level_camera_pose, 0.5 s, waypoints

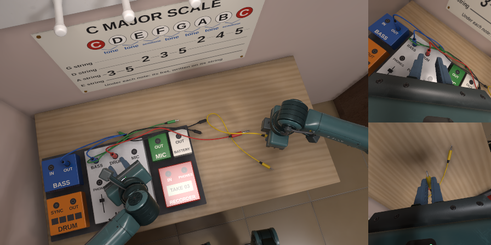R 249 924 218, -1 100 -1, -21 -1 -98, 9. L -196 865 120, -45 70 55, 77 0 64, 28. Base. Camera 1039, -1 96 27, 100 1 0
R562731305499600499479499402009 L451716280455570555577500564028 B500500500

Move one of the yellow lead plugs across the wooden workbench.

R567744331499600499528500404000
